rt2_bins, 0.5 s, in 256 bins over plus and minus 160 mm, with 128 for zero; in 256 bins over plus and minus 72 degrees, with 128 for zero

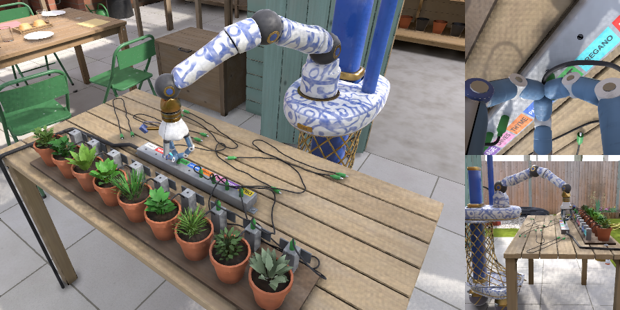R 615 -221 69, 0 1 -100, -99 -15 0, 0, tips 0 -6 134, 8 6 134, -7 5 132. Base. Camera 1229 480 736, -64 -49 -58, -60 80 -1

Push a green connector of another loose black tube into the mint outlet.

0 128 128 130 128 128 128 255 128 128 128 127 128 127 128 128 128 128 128 128
